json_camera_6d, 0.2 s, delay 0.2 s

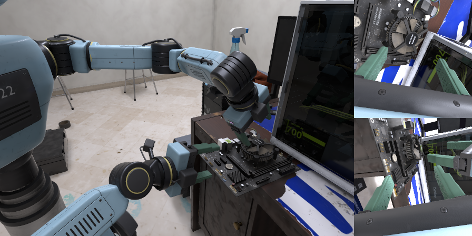R 81 108 534, 82 -5 57, 18 -92 -35, 70. L 213 28 575, 48 56 68, 65 -74 15, 84. Camera 431, -3 -88 -48
{"right": {"position": [0.081, 0.108, 0.534], "rotation": [-0.542, -0.392, 0.744, 0.182, -0.918, -0.351], "gripper": 0.070}, "left": {"position": [0.213, 0.028, 0.575], "rotation": [-0.585, -0.375, 0.719, 0.655, -0.742, 0.146], "gripper": 0.084}}

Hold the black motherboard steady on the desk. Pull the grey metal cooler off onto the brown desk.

{"right": {"position": [0.082, 0.138, 0.551], "rotation": [-0.542, -0.392, 0.743, 0.182, -0.918, -0.351], "gripper": 0.070}, "left": {"position": [0.214, 0.058, 0.592], "rotation": [-0.585, -0.375, 0.720, 0.655, -0.741, 0.146], "gripper": 0.084}}
